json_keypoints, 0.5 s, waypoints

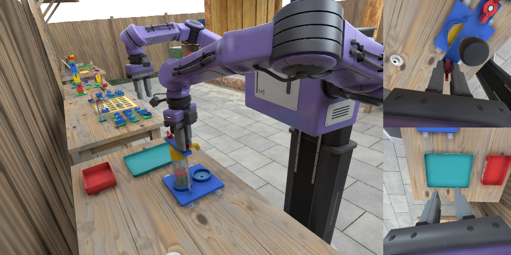R 497 -308 308, 0 0 -100, 94 35 0, 30. L 445 -19 207, 0 0 -100, -87 -49 0, 18. Base. Camera 616 547 525, -30 -86 -41, -92 37 -10
{"right": {"points": [496.6, -308.1, 428.2, 473.3, -316.3, 308.2, 519.8, -299.0, 308.2]}, "left": {"points": [445.4, -19.3, 327.0, 429.1, -28.2, 207.0, 461.9, -9.8, 207.1]}, "base": [0.0, 0.0, 0.000]}

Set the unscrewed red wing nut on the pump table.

{"right": {"points": [496.1, -304.7, 427.5, 472.8, -312.9, 307.5, 519.2, -295.6, 307.5]}, "left": {"points": [442.5, -17.6, 350.2, 433.9, -22.2, 230.2, 451.3, -12.4, 230.2]}}
